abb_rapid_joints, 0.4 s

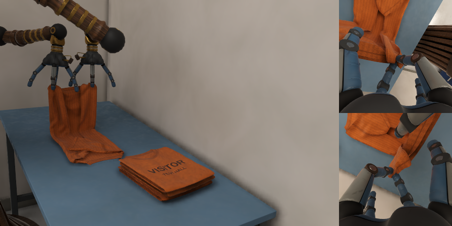R joints 56 58 -99 110 59 -102 17, 560 -246 1069, -12 -11 -99, 77 61 -16, 0, tips 0 -21 177, 115 0 177, 1 -3 177, -116 0 177. L joints 15 47 -91 110 59 -100 131, 383 -136 1067, -19 -3 -98, -77 -61 17, 0, tips 0 16 177, 115 0 177, -1 -4 179, -115 0 177. Torso joints 614. Base. Camera -888 -1378 1489, 87 39 -30, 43 -90 7
T_ROB_R: MoveAbsJ [56.2,58.0,-98.7,109.6,59.1,-102.4,16.7], vmax, fine, tool0;
T_ROB_R: g_MoveTo 0.0;
T_ROB_R: Set_thumb [0.0,-21.1,177.0];
T_ROB_R: Set_index [115.5,0.0,177.4];
T_ROB_R: Set_middle [0.5,-2.6,176.7];
T_ROB_R: Set_ring [-115.8,0.0,177.2];
T_ROB_L: MoveAbsJ [14.9,46.7,-91.3,109.7,59.2,-100.2,130.5], vmax, fine, tool0;
T_ROB_L: g_MoveTo 0.5;
T_ROB_L: Set_thumb [0.0,16.2,177.5];
T_ROB_L: Set_index [115.3,0.0,176.9];
T_ROB_L: Set_middle [-0.6,-3.9,179.3];
T_ROB_L: Set_ring [-115.3,0.0,176.8];
Set_torso [613.8];
Set_base [0.0,0.0,0.0];

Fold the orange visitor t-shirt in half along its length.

T_ROB_R: MoveAbsJ [61.8,65.4,-103.4,114.5,64.8,-98.1,17.6], vmax, fine, tool0;
T_ROB_R: Set_thumb [0.0,4.1,160.9];
T_ROB_R: Set_index [116.1,0.0,177.0];
T_ROB_R: Set_middle [0.0,-38.6,144.7];
T_ROB_R: Set_ring [-115.5,0.0,177.4];
T_ROB_L: MoveAbsJ [7.0,47.3,-87.4,108.2,60.5,-101.4,135.3], vmax, fine, tool0;
T_ROB_L: g_MoveTo 0.0;
T_ROB_L: Set_thumb [0.0,-10.6,159.4];
T_ROB_L: Set_index [115.2,0.0,177.0];
T_ROB_L: Set_middle [-0.5,37.7,142.9];
T_ROB_L: Set_ring [-115.4,0.0,176.7];
Set_base [0.0,-0.2,0.0];
